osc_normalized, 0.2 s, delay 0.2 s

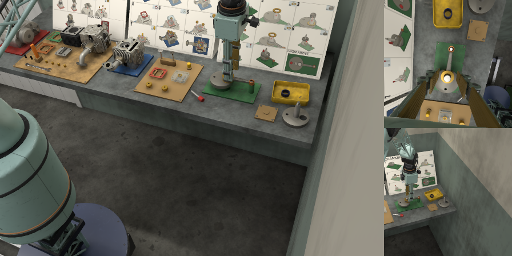R 649 -502 97, 1 0 -100, -100 -1 -1, 56. Camera -331 -835 906, 60 32 -73, 40 -91 -7

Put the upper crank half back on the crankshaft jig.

[-0.080, -0.268, 0.058, 0.000, 0.000, 0.000, 0.37]
